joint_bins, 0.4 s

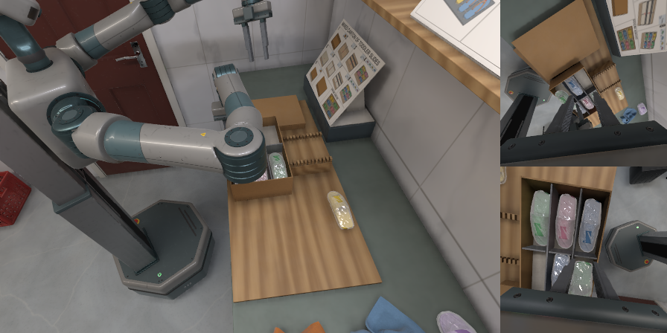R joints 93 57 -94 126 -90 88 9, 488 -278 980, 0 -1 -100, -87 50 -1, 42. L joints 106 -8 -88 36 -59 92 -96, 695 -163 1189, -14 -37 -92, 61 -77 21, 48. Torso joints 723. Base. Camera 169 -900 1631, 33 56 -76, 81 -58 -8

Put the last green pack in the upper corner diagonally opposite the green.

127 127 126 128 126 126 129 74 128 128 128 128 128 128 128 95 128 128 128 128
